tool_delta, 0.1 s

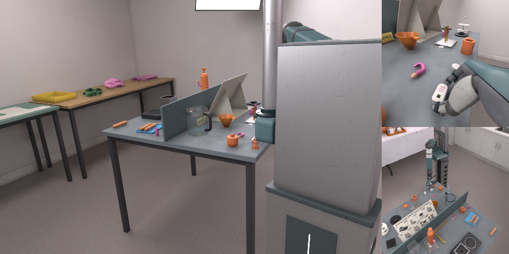R 303 520 1330, -52 80 29, 48 0 88, 25, tips 15 18 124, 16 73 125, 7 44 70. Base. Camera 536, -2 31 95, 100 7 0

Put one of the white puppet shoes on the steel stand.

R500500500500500500485t502520496i502481496m500500497 B500500500
